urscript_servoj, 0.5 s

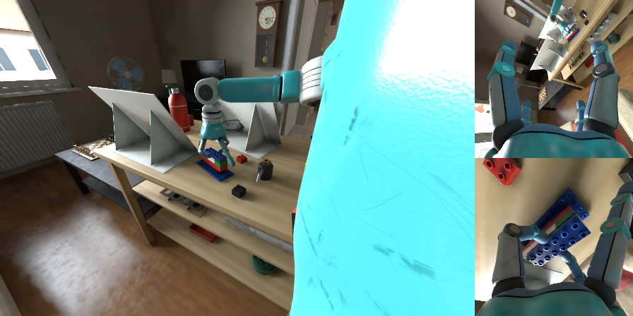R joints 26 60 -29 89 64 -87 -52, 436 -460 63, 0 -1 -100, 30 95 -1, 25, tips 0 -19 109, 96 0 109, 0 20 109, -97 0 107. L joints 26 48 17 101 -60 92 -150, 421 310 407, 13 -96 -26, -96 -7 -26, 126, tips 0 73 123, 73 0 123, 0 -73 123, -73 0 123. Torso joints 481. Base. Head -60 30. Camera 122 -78 339, 44 -75 -50, -86 -51 0
servoj([0.4490, 1.0426, -0.5037, 1.5521, 1.1107, -1.5271, -0.9086]) # right
rq_move(204) # right
set_thumb([0.000, -0.019, 0.109]) # right
set_index([0.096, 0.000, 0.109]) # right
set_middle([0.000, 0.020, 0.109]) # right
set_ring([-0.097, 0.000, 0.107]) # right
servoj([0.4577, 0.8421, 0.3040, 1.7550, -1.0429, 1.6028, -2.6162]) # left
rq_move(0) # left
set_thumb([0.000, 0.073, 0.123]) # left
set_index([0.073, 0.000, 0.123]) # left
set_middle([0.000, -0.073, 0.123]) # left
set_ring([-0.073, 0.000, 0.123]) # left
set_torso([0.481])
set_base([0.000, 0.000, 0.0000])
set_head([-1.0412, 0.5280])

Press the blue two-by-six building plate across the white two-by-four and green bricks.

servoj([0.4464, 1.0404, -0.5047, 1.5469, 1.1084, -1.5208, -0.9129]) # right
rq_move(235) # right
set_thumb([0.000, -0.007, 0.102]) # right
set_index([0.098, 0.000, 0.108]) # right
set_middle([0.000, 0.002, 0.097]) # right
set_ring([-0.098, 0.000, 0.107]) # right
set_head([-1.0395, 0.5276])
